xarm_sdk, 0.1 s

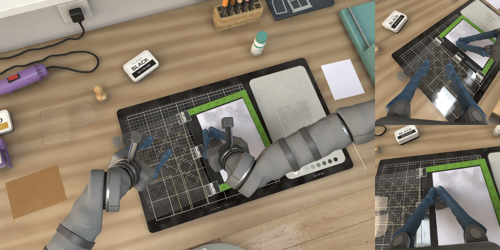R 514 -269 787, 62 -16 -77, -26 -97 0, 2. L 556 -118 843, 20 -61 -77, -95 -31 0, 44. Camera 345 -25 1768, 22 -20 -95, -61 -79 3
right.set_servo_cartesian([514.1, -268.7, 786.8, 180.0, -40.0, -14.8])
right.set_gripper_position(16)
left.set_servo_cartesian([556.3, -118.2, 842.5, 179.8, -40.0, -71.7])
left.set_gripper_position(302)

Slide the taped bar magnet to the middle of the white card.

right.set_servo_cartesian([512.8, -269.6, 787.3, 180.0, -40.0, -14.7])
right.set_gripper_position(22)
left.set_servo_cartesian([556.3, -118.2, 842.4, 179.7, -40.0, -71.7])
